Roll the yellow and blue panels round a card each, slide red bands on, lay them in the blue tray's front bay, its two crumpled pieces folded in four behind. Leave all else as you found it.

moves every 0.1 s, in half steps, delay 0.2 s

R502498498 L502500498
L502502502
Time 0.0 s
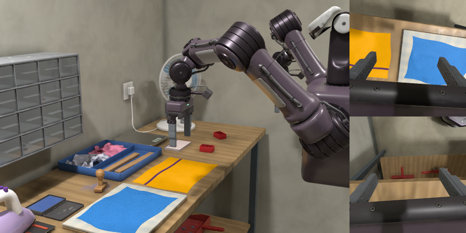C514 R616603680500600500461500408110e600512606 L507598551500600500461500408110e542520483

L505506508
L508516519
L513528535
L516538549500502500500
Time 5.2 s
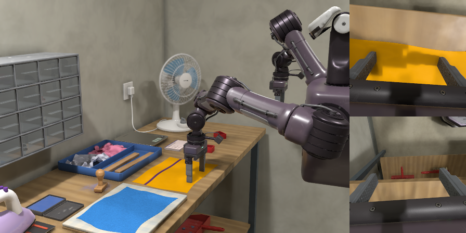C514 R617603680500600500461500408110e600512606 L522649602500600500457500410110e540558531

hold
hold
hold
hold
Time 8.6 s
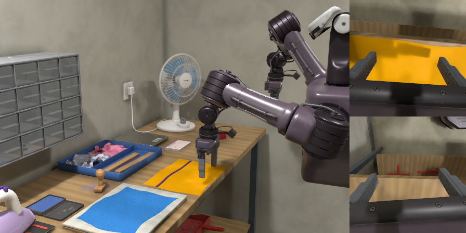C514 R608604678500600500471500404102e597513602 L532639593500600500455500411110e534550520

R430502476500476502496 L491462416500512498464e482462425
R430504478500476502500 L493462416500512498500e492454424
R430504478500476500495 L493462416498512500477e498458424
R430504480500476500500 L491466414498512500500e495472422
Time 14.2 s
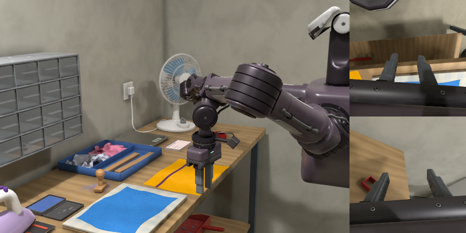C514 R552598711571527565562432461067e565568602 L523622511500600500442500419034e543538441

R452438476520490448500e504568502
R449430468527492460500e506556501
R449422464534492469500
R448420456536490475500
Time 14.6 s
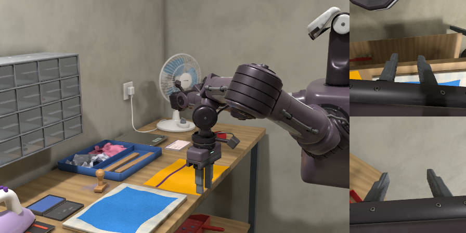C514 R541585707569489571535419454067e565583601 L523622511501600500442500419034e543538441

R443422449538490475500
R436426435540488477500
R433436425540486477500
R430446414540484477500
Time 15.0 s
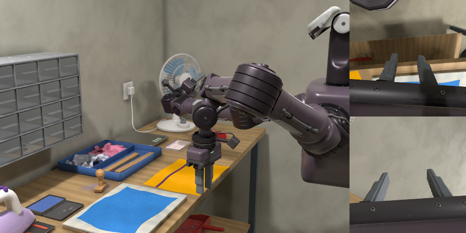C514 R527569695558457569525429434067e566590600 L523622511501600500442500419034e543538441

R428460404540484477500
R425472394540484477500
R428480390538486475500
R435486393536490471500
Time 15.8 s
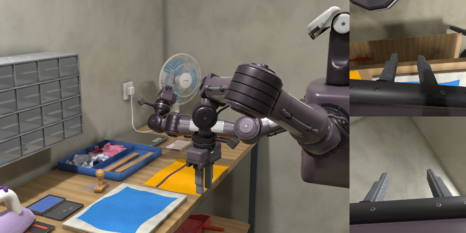C514 R496557652519409537515465407067e570603598 L523622511501600500442500419034e543538441

R451464464536556449500e518514549
R449470470540564450500e520508552
R449478472544568454500e520504552
R447492470547570458500e520504550
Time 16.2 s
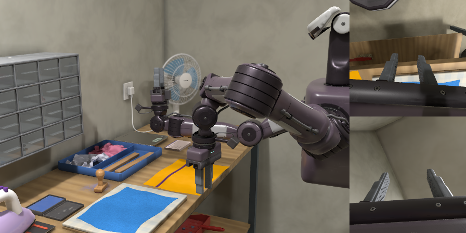C514 R484550642491401509470494405067e574607607 L523622511500600500442500419034e543538441

R447506466551570464500
R447524462557568465500
R444538457563562465500
R441548449565550464500e524490548
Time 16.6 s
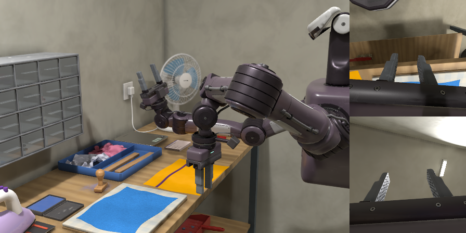C514 R471553635460410484432541440067e580609618 L523622511501600500442500419034e543538441

R443546441561530463500
R444540430550506456500
R448530426535484441500
R460520433518472426500
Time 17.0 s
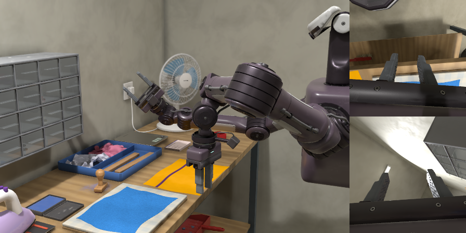C514 R457564622432438461439578483067e585605628 L523622511500600500442500419034e543538441

R478512450505474421500e497412540
R493508470496482424500e499412532
R505508490492494426500e500418524
R514512503490504431500e502426518
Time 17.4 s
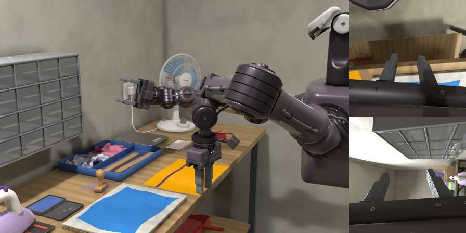C514 R451568611419484444492598483067e585589637 L523622511501600500442500419034e543538441

R522516518492512434500e507430511
R527518530493518438500e505432508
R534522541495524442500e506434503
R538524549498530448500e510436505
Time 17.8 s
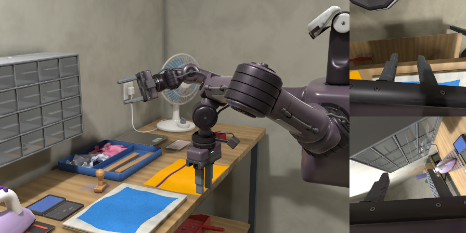C514 R454572615416523451539589475067e587574642 L523622511501600500442500419034e543538441

R545530554500536450500e508444501
R549534558502538452500e506448496
R551540556506536457500e501450492
R550544550511532463500e499460490
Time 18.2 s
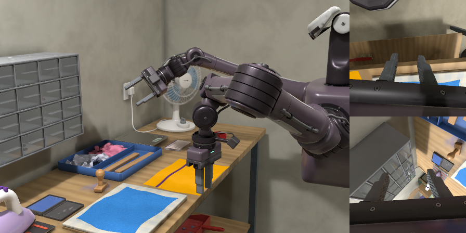C514 R463579627421554472561569461067e591562643 L523622511500600500442500419034e543538441

R546546542513528467500e495468486
R539546533516522473500e487474483
R534542525516516477500e487480483
R532540521516512479500e484484481
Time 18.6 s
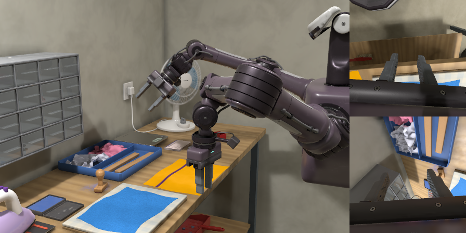C514 R473589637433574494567557453067e591554642 L523622511500600500442500419034e543538441

R528536520516510481500e486486481
R523532516515506485500e487490483
R521528514513504487500e487492485
R521524512511504487500e487494485
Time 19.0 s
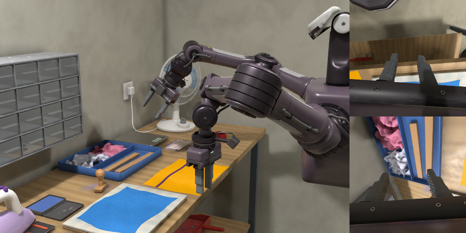C514 R478597641445583508572553454067e590551639 L523622511501600500442500419034e543538441

R517518511509504489500e487498485
R515516509509504493500e489498489
R513512507507502493500
R510508505506500496500
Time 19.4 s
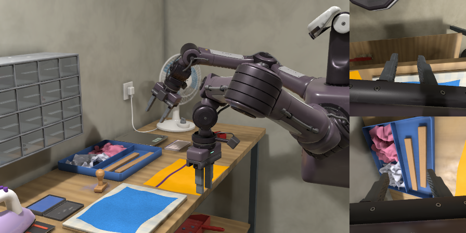C514 R481602644452586517574550456067e589550638 L523622511501600500442500419034e543538441

R508504503504500498500
hold
hold
R502498500
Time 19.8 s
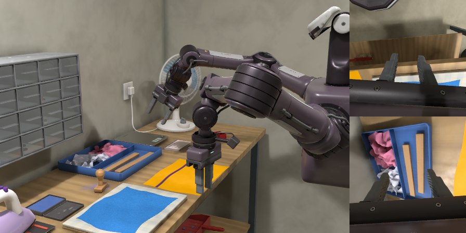C514 R483603645454587519576550457067e588550637 L523622511501600500442500419034e543538441

B505499500
B514498500
R500502502 B524497500
B533496500
B539494501
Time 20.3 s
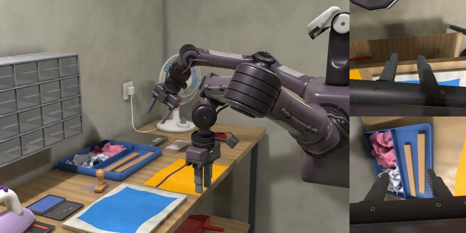C514 R480602646453586519575550458067e583550640 L521622513500600500442500419034e538538444

B543494501
B542494500
B539494500
B534495501
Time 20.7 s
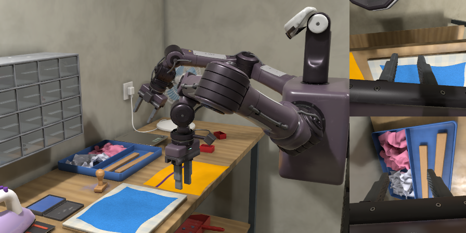C514 R463604656454587519576550457067e567550649 L504623522501600500442500419034e522538453

B526497501
B517498500
hold
hold
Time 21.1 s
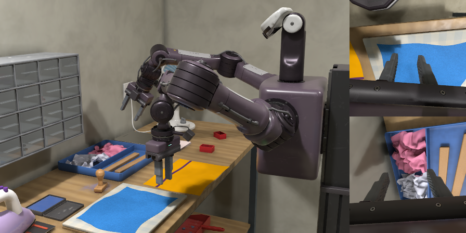C514 R451604663454587519576550458067e557550656 L492623529501600500442500419034e512538459

hold
hold
hold
hold
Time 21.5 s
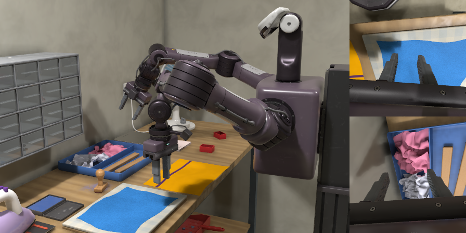C514 R452602662453586519575550458067e557550656 L493622529500600500442500419034e512538459

hold
hold
hold
R505506494498500496497
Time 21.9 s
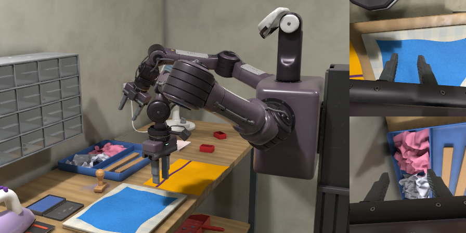C514 R451604663454587519576550458067e557550655 L492622530501600500442500419034e512538459

R509518483497500492493
R513534467495500486500e478498476 L500500500
R520546454490502479488e471492462
R525554444488502473500e462492449
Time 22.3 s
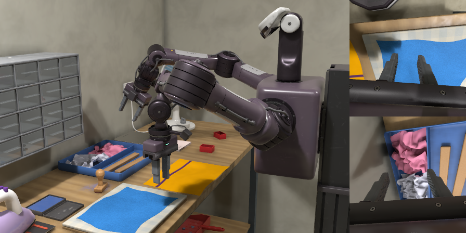C514 R452606660457589518578546457067e555550653 L492622530500600500442500419034e512538459

R529560435488502471494e455498442
R530564433487502469500e452508434
R531566435485500469495e450520430
R527558442488500471500e456528431
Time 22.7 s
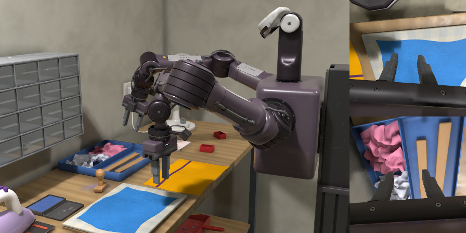C514 R457619647477597510584525453050e547549642 L492622529500600500442500419034e512538459

R526548450490500477500e458528435
R519534464493500483500e472524448
R514518481495502490500
R509508491
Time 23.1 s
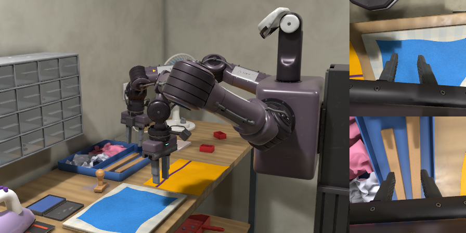C514 R462631635497600502587504451045e539553630 L492622529501600500442500419034e512538459

R508502497500500498500
hold
hold
hold
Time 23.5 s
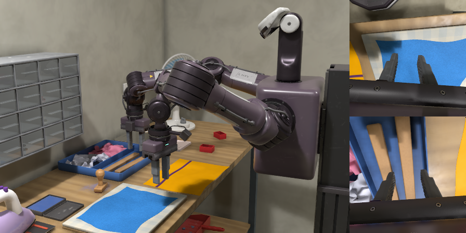C514 R463633633500600500587500451045e538554628 L492622529500600500442500419034e512538459

hold
R506500503
R508500503
hold
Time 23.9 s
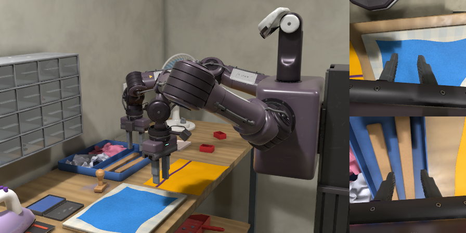C514 R463633634500600500587500451045e538554628 L492622529501600500442500419034e512538459

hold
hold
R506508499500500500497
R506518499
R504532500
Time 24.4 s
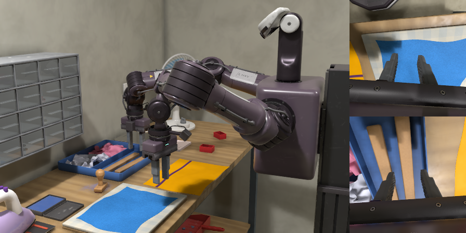C514 R463633634500600501587500451045e539554629 L492622529501600500442500419034e512538459

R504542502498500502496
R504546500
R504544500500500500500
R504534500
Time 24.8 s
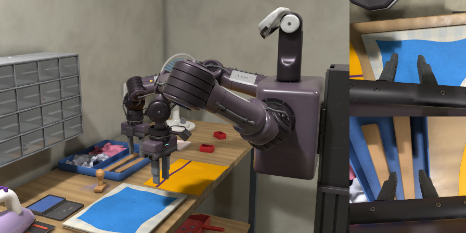C514 R463641634500600500587500451038e538558631 L492622529501600500442500419034e512538459

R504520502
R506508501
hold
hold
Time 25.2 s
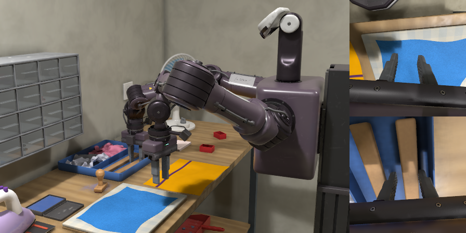C514 R463647634500600500587500451038e537562630 L492622529501600500442500419034e512538459

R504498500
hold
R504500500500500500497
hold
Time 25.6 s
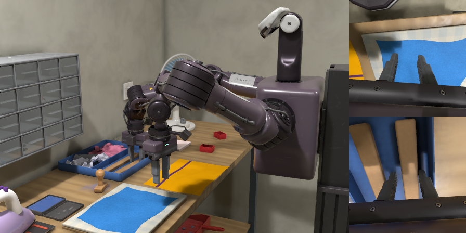C514 R463647634500600500587500451038e537562630 L492622529501600500442500419034e512538459

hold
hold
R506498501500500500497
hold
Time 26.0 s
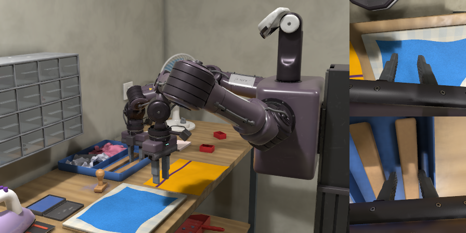C514 R463648634500600500587500451035e537562630 L492622529501600500442500419034e512538459

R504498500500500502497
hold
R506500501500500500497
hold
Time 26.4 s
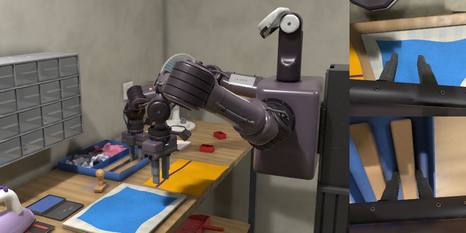C514 R463647634500600500587500451029e538561631 L492622529501600500442500419034e512538459

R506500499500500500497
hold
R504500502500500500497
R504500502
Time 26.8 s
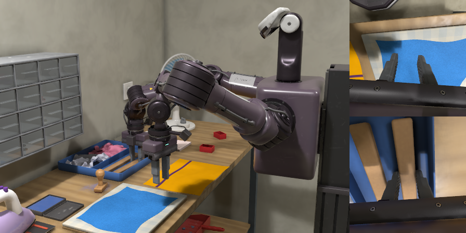C514 R463647634500600500587500451028e538561631 L492622529501600500442500419034e512538459

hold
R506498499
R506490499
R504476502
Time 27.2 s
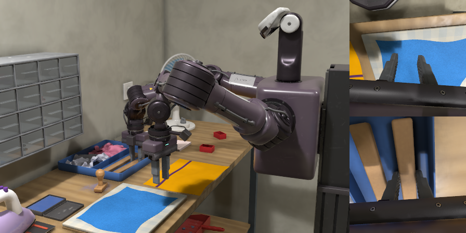C514 R463647634500600500587500451027e538561631 L492622529501600500442500419034e512538459

R504456502
R506442498500498500500
R515446491500490500500
R525460484500482500500
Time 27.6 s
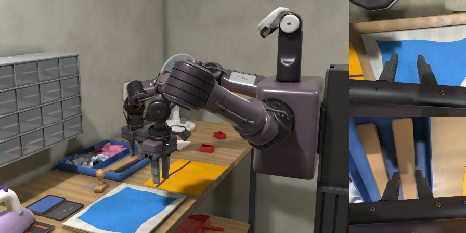C514 R463639634500600500587500451027e538557630 L492622529501600500442500419034e512538459

R532478477498474500500
R538492473498470500500
R539496469500466500500
R539496469500466500500e517476517
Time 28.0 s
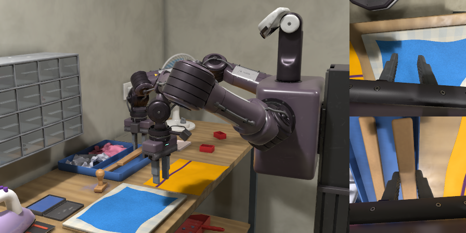C514 R469634629500600500595500468027e543550637 L492622529501600500442500419034e512538459

R539496469500466500500
R539498469500466500500
R538498469500466500500
R538498471500466498500
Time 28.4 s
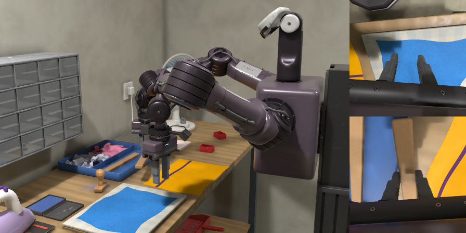C514 R477633622500600500600501494027e548545641 L492622529501600500442500419034e512538459

R538498469498466498500
R538500469498466500500
R537502467500466500500
R539504465500468500500
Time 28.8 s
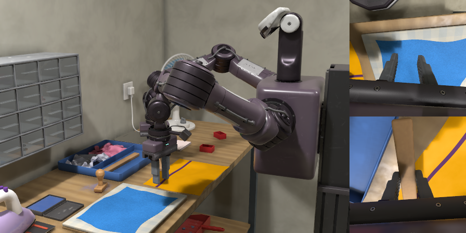C514 R485633615500600500598500520027e551542644 L492622529501600500442500419034e512538459

R537504465500468500500
R537504465500466500500
R537506463498466500500e504490496
R537506463498466500500
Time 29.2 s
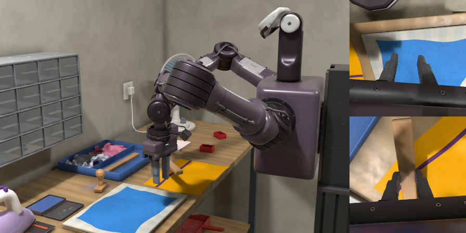C514 R493634607500600500590500544027e553540645 L492622529501600500442500419034e512538459

R539506465500466500500
R537504465500468500500
R537506465500468500500
R537506463500466500500
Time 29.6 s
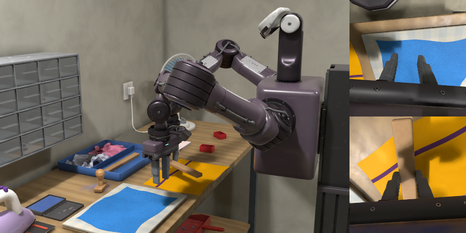C514 R500636599500600500575500566027e554538644 L492622529501600500442500419034e512538459

R537506465498466500500
R535510467498466500500
R526524476500470500500
R515536487500476500500
